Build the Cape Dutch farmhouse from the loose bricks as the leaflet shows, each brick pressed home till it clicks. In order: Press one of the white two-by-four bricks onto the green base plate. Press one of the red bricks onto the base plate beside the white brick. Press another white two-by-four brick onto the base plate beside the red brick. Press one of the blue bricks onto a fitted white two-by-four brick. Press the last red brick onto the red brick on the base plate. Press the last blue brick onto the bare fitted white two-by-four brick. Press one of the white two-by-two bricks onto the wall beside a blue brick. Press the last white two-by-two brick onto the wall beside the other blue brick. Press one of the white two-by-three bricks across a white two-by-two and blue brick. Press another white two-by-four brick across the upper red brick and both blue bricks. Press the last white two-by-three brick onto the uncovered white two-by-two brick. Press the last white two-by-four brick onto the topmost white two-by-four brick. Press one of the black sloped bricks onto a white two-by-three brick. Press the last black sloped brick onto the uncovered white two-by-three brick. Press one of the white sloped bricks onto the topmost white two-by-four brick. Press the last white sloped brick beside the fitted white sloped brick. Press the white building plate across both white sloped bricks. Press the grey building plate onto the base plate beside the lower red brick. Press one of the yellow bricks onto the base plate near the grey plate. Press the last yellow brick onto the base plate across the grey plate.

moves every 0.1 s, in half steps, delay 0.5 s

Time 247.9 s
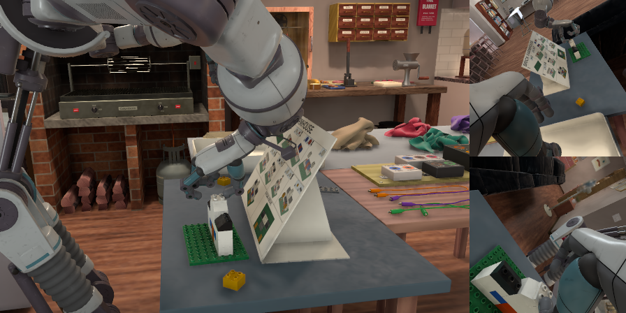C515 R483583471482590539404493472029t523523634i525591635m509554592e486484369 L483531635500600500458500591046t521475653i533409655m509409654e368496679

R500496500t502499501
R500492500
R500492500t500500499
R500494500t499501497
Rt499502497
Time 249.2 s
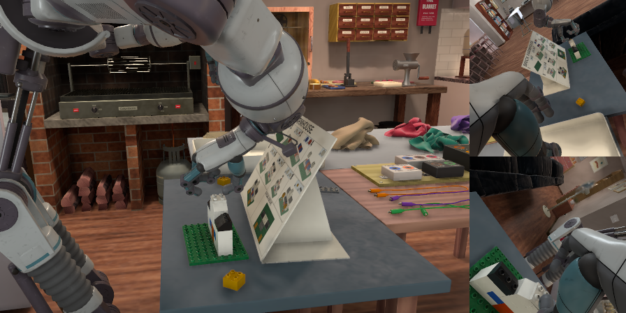C515 R483581471481590539404492472026t524526633i525591635m509554592e486483369 L483531635500600500458500591046t521475653i533409655m509409654e368496679

R478490505463502497500t502497506
R476498505464502499500t502498502
R478500505466502498500t502499500
R486502502478502499500
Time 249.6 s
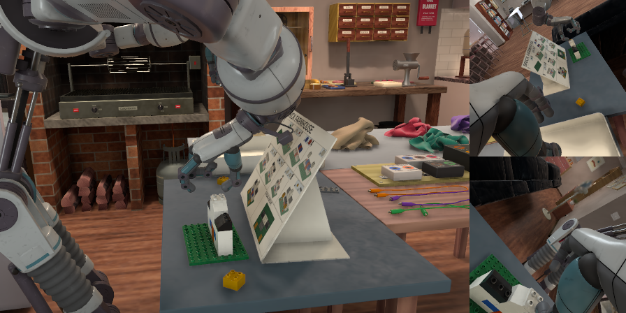C515 R481577470482594529404490474039t521517645i522598646m509554592e487483370 L483531635500600500458500591046t521475653i533409655m509409654e368496679

R494504501t498500500
R498508498
R500514498500500502500
R500516500
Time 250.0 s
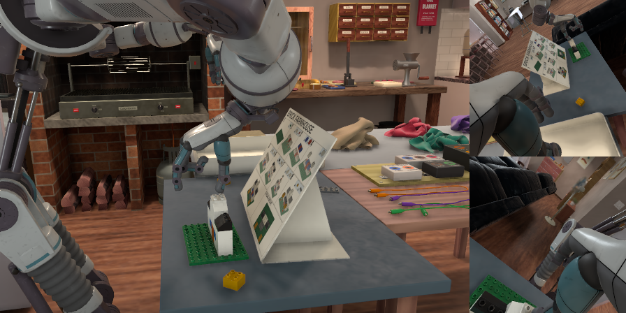C515 R477576470485599504403486479047t523512654i522605654m509554592e496482378 L483531635500600500458500591046t521475653i533409655m509409654e368495679

R500514502
R500514500
R500516500
R500516498t499499500
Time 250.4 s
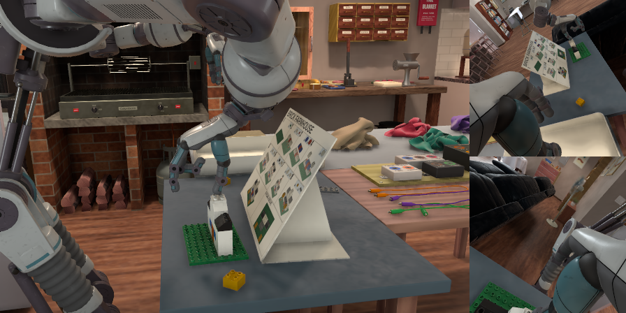C515 R475577470485599497403485480047t522512653i522605654m509554592e500483382 L483531635500600500458500591046t521475653i533409655m509409654e368495679

Rt499498500
hold
Rt499498500
hold
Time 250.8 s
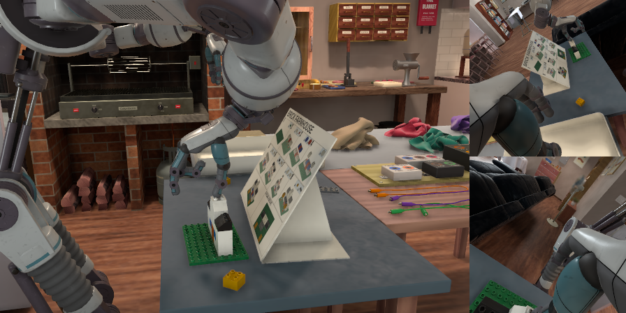C515 R476578470486599497403485480046t522513653i522604654m509554592e500483382 L483531635500600500458500591046t521475653i533409655m509409654e368495679

R500518500
R500522500t499497501e512502513
R500526498
R500530498t498496501
hold
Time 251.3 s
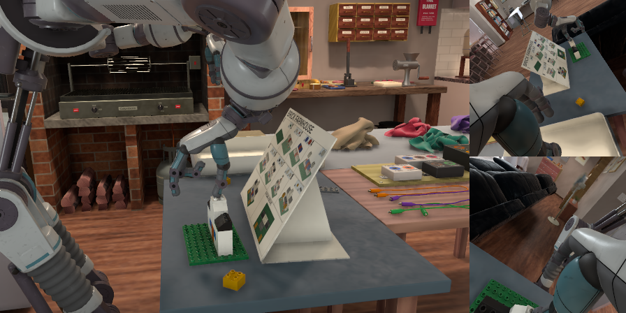C515 R476578470487599497403487480046t522513653i522604654m509554592e500483382 L483531635500600500458500591046t521475653i533409655m509409654e368495679

Rt497495501
Rt497494501
hold
Rt497493501
hold
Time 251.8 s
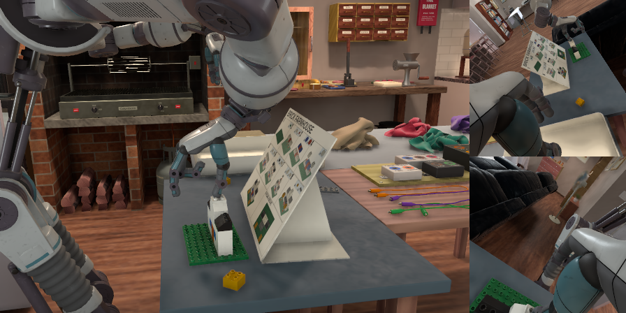C515 R476579470489599497403489480045t523514653i522604654m509554592e500482382 L483531635500600500458500591046t521475653i533409655m509409654e368495679

R502528498t498496500i500498497
R502520498t499501494i500495492
R502510500t500503492i501495492
R502502500t500504493i501496492
R500490500t501504494i501497493
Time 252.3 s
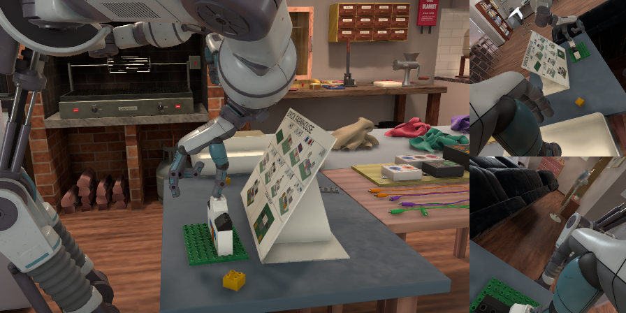C515 R475579470490600497402490481045t522514653i522604654m509554592e500482382 L483531635500600500458500591046t521475653i533409655m509409654e368495679

R498482500t500504498i500498500
R498478502t501509497i501494500m500500497
R502474516t501512496i501490499m500499496
R508474533t501500497i500501499m500500501
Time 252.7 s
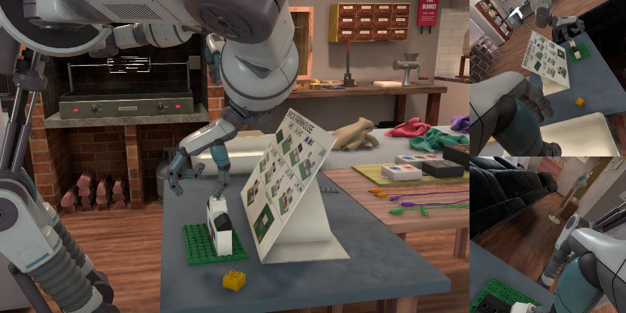C515 R476580470488599497403487480041t522515647i522599647m509554592e500483382 L483531635500600500458500591046t521475653i533409655m509409654e368496679

R513476559t500498501i500502500m500500501e544490549
R518478582500502500500t500501500i500499499m500501498e559490569
R523480600502504500500t500497498i500503498m500500501e563494583
R524482608502506498500t500499499i500501500e559498585
